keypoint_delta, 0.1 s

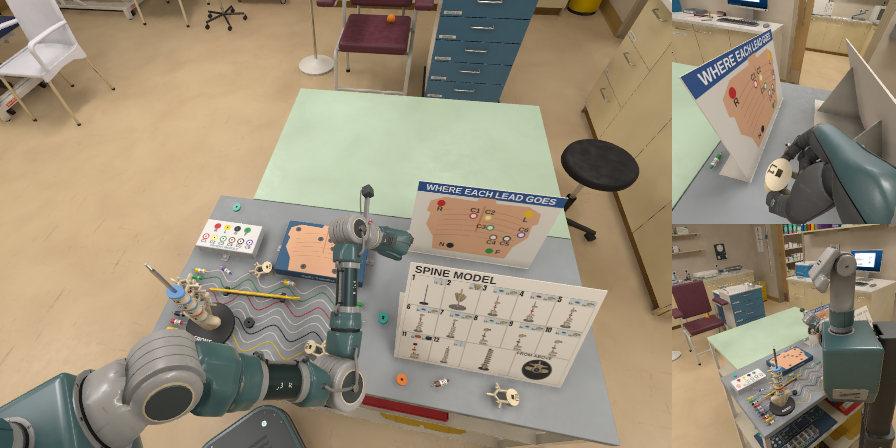R 131 798 507, 14 87 48, 96 1 -30, 23, tips 15 21 124, 16 72 126, 6 45 63, -10 42 56, -22 42 50. Base. Camera 969, -4 82 58, 100 5 0

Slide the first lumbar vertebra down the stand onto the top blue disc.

R461478507475500493449500519t502521495i502479495m500500501r500499501l501500500 B500500500
